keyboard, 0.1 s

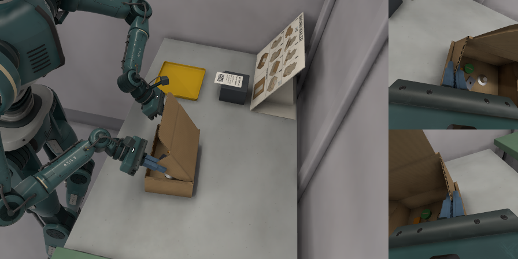R -24 892 680, 92 37 -14, -17 5 -98, 2. L 0 890 891, 71 70 -7, -6 -4 -100, 2. Base. Camera 1016, 6 72 69, 100 -8 0

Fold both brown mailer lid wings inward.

R> x2 L> x2
